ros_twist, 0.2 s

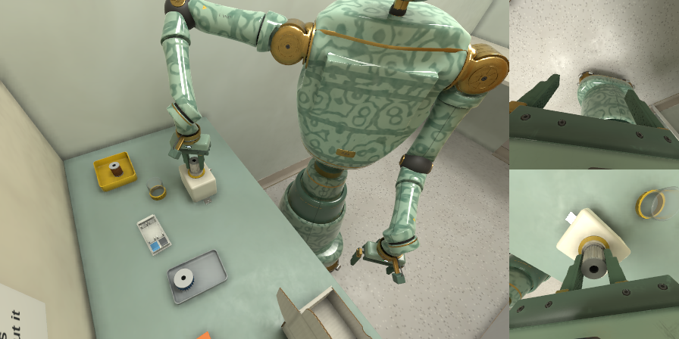R 284 -472 940, -1 0 -100, 17 -99 0, 33. L 372 175 717, 0 0 -100, 0 -100 0, 110. Base. Camera 784 -182 1554, -65 -12 -75, -23 97 5

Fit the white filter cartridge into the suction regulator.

right_twist: {linear: {x: 0.001, y: -0.002, z: 0.001}, angular: {x: 0.03, y: 0.03, z: 0.00}}
right_gripper: {position: 0.050}
left_twist: {linear: {x: 0.000, y: 0.000, z: 0.000}, angular: {x: 0.00, y: 0.00, z: 0.00}}
left_gripper: {position: 0.110}
cmd_vel: {linear: {x: 0.000, y: 0.000}, angular: {z: 0.00}}
